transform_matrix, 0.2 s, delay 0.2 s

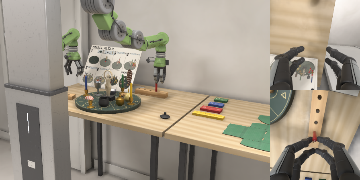R 653 -239 99, 0 0 -100, 98 17 0, 7, tips 18 -12 146, 18 12 146, -18 6 144, -18 -6 144. L 533 340 99, 0 0 -100, -6 100 0, 60, tips 19 38 147, 18 -38 147, -18 -38 147, -18 38 147. Base. Camera -1071 -1048 563, 84 48 -27, 50 -87 1
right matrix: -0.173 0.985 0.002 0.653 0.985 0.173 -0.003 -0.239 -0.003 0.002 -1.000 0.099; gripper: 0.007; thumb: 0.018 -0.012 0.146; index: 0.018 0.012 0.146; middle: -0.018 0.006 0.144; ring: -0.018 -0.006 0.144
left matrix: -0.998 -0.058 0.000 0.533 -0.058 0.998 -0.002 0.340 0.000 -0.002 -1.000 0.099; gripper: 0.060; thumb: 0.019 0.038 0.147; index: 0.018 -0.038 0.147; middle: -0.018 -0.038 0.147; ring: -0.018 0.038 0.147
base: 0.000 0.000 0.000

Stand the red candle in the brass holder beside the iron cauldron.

right matrix: -0.174 0.985 0.003 0.653 0.985 0.174 -0.003 -0.240 -0.003 0.002 -1.000 0.133; gripper: 0.000; thumb: 0.018 -0.005 0.143; index: 0.018 0.002 0.142; middle: -0.018 0.002 0.142; ring: -0.018 -0.001 0.142
